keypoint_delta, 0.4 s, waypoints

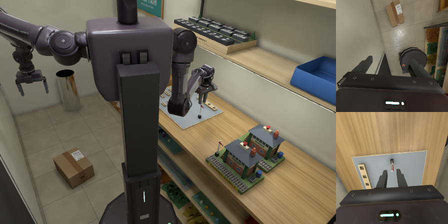R 257 800 1219, 0 100 1, -82 0 -57, 25. L -688 699 1084, 0 100 0, 95 0 31, 110. Base. Camera 941, 3 59 81, 100 -5 0

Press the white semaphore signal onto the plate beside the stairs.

R501517500495501496502500501 L500500500
